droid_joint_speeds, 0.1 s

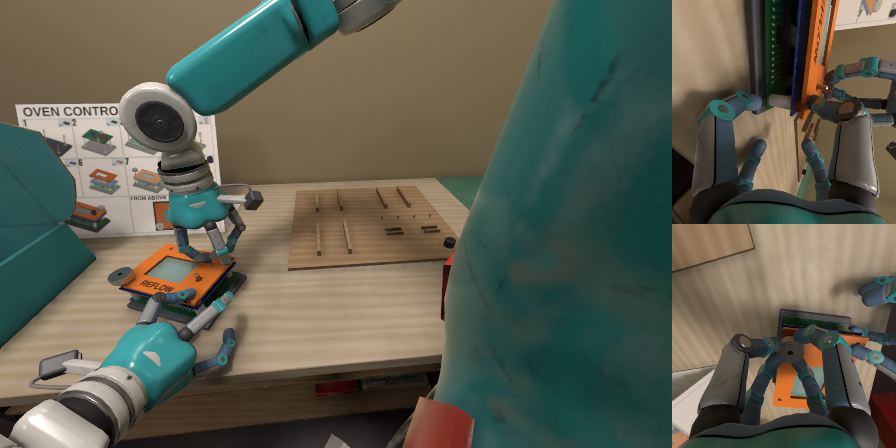R joints 76 44 -96 92 84 -63 -7, 454 -191 76, -1 -1 -100, 30 95 -1, 20, tips 0 -13 121, 23 0 123, 0 20 123, -11 0 120. L joints 30 14 -69 89 3 -26 -104, 386 -116 42, 45 -77 -46, 76 6 65, 66, tips 0 39 123, 40 0 123, 0 -40 123, -40 0 123. Torso joints 484. Base. Head -55 36. Camera 126 -72 343, 46 -66 -59, -82 -57 0

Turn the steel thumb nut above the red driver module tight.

[0.00, 0.01, 0.00, 0.01, 0.00, 0.00, 0.00, 0.96, 0.000, 0.000, 0.000, -0.002, 0.010, -0.018, 0.000, -0.022, -0.030, 0.000, 0.000, 0.000, 0.00, 0.00, 0.00, 0.00, -0.01, -0.01, 0.00, 0.60, 0.000, 0.000, 0.000, 0.000, 0.000, 0.000, 0.000, 0.000, 0.000, 0.000, 0.000, 0.000, 0.000, 0.000, 0.000, 0.00, 0.00, 0.00]
